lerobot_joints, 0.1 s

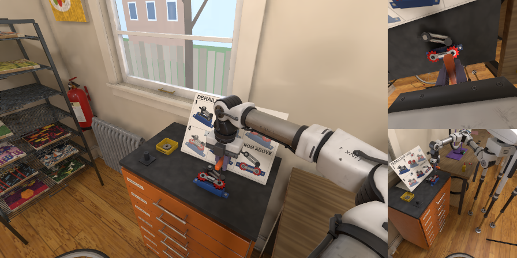R joints 74 109 -89 104 -72 86 69, 696 -172 144, 0 0 -100, -64 -77 0, 15. Torso joints 687. Base. Head -8 33. Camera 258 -12 594, 83 -12 -55, -14 -99 0
{"j1.pos": 74.4, "j2.pos": 108.7, "j3.pos": -88.9, "j4.pos": 104.2, "j5.pos": -71.8, "j6.pos": 86.4, "j7.pos": 69.3, "grip.pos": 14, "t1.pos": 686.6, "forward.pos": 0.0, "left.pos": 0.0, "turn_left.pos": 0.0, "pan.pos": -7.9, "tilt.pos": 33.1}

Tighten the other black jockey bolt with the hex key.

{"j1.pos": 74.4, "j2.pos": 110.7, "j3.pos": -90.4, "j4.pos": 104.2, "j5.pos": -70.3, "j6.pos": 84.6, "j7.pos": 91.4, "grip.pos": 0, "t1.pos": 687.1, "forward.pos": -0.1, "left.pos": 0.0, "turn_left.pos": 0.0, "pan.pos": -7.9, "tilt.pos": 33.1}
